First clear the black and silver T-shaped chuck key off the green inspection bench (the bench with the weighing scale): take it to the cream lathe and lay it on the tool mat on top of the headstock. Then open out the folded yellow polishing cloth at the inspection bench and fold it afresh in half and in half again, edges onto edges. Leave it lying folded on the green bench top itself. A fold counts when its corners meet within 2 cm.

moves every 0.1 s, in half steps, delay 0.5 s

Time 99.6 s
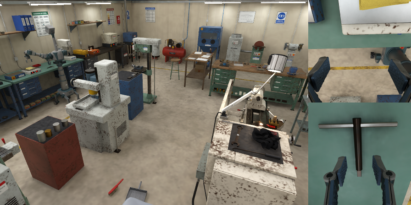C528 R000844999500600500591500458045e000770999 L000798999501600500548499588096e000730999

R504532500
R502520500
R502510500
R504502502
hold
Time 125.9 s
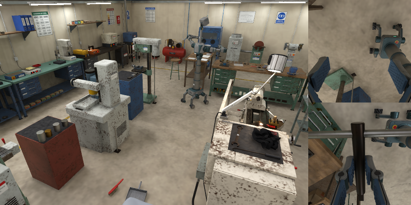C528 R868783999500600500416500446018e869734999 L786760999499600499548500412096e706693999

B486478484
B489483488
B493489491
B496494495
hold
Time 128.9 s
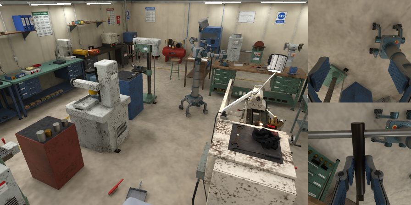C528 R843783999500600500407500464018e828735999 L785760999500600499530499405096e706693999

B454443492
B454442491
B453441491
B453440491
B453440491
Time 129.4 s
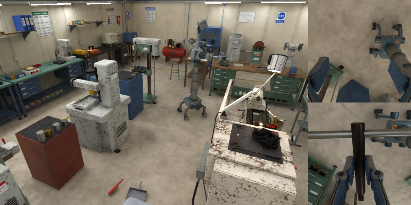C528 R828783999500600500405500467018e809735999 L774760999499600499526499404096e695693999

B453440491
B452440491
B452439491
B452439491
B453440491
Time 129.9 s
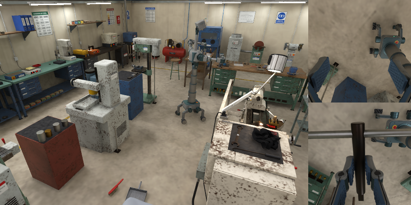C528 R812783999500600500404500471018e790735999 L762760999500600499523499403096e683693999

B453440491
B453441491
B453441491
B454442492
B455443492
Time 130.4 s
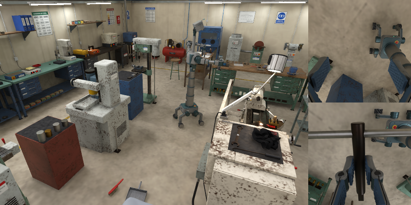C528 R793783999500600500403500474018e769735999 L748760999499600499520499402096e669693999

B456444492
B457445492
B458447492
B459448492
B460450492
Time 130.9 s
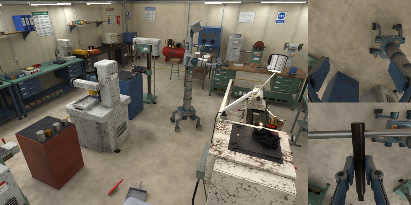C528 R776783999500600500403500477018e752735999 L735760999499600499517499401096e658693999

B462451493
B463453493
B464455493
B466457493
B468459494
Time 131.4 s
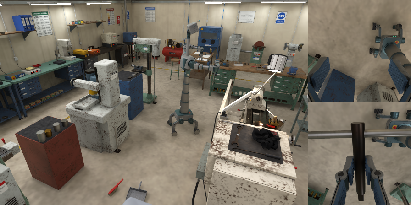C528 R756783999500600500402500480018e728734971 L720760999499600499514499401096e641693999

B470461495
B471463495
B473465495
B475468495
B477471495
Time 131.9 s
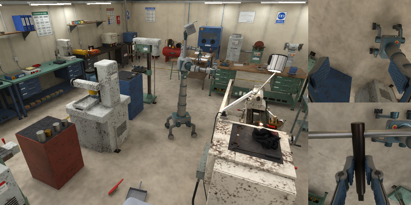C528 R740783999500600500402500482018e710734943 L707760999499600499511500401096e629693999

B479474496
B481476497
B483478497
B486481497
B488484497
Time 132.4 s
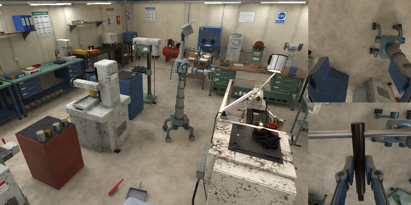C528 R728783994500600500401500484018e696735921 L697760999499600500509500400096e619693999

B490487498
B492490499
B494493499
B496496499
hold
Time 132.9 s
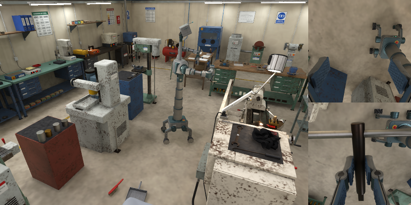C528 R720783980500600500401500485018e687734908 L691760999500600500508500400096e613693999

hold
hold
hold
hold
hold
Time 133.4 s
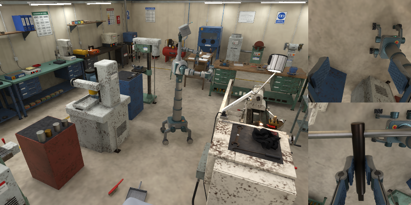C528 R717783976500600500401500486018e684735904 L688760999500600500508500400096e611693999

hold
hold
hold
hold
hold
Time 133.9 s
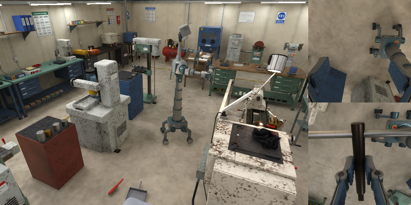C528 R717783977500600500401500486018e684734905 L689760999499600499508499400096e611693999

R498496492
R500496482500502500500
R502498468500506500500
R504500452500508500500
R504502436500510500500
R504502420500512500500
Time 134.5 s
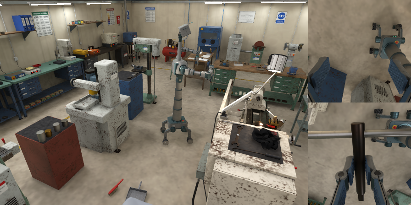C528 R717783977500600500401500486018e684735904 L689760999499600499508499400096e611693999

R502504408500514500500e460516442
R498504396500516500500
R492504384498518500500
R484502372498520500500
R476500364500522500500e420508428
